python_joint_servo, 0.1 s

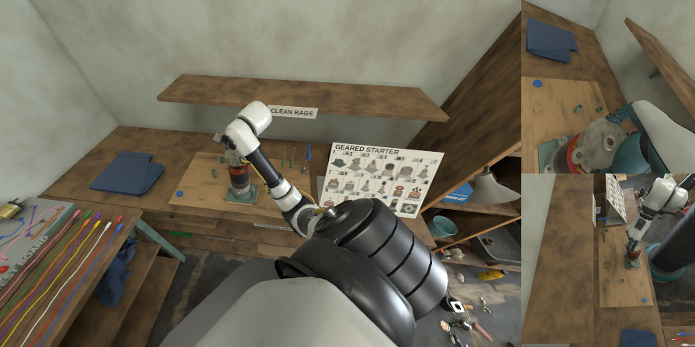R joints 20 23 126 19 -106 17, 460 -310 279, 1 0 -100, 100 -10 1, 75, tips 15 4 125, 24 95 127, 6 94 126, -10 42 56, -22 42 51. Torso joints 426. Base. Head -43 49. Camera 50 -57 725, 48 -44 -76, -68 -74 0
arm.servo_j([0.354, 0.401, 2.191, 0.337, -1.857, 0.297])
arm.gripper.move(0.075)
arm.move_thumb(0.015, 0.004, 0.125)
arm.move_index(0.024, 0.095, 0.127)
arm.move_middle(0.006, 0.094, 0.126)
arm.move_ring(-0.010, 0.042, 0.056)
arm.move_little(-0.022, 0.042, 0.051)
torso.move(0.426)
base.move(0.000, 0.000, 0.000)
head.move(-0.745, 0.861)

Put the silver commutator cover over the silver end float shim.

arm.servo_j([0.358, 0.395, 2.187, 0.329, -1.864, 0.289])
arm.gripper.move(0.060)
arm.move_thumb(0.016, 0.034, 0.122)
arm.move_index(0.022, 0.088, 0.128)
arm.move_middle(0.006, 0.077, 0.123)
arm.move_ring(-0.010, 0.042, 0.057)
arm.move_little(-0.021, 0.041, 0.052)
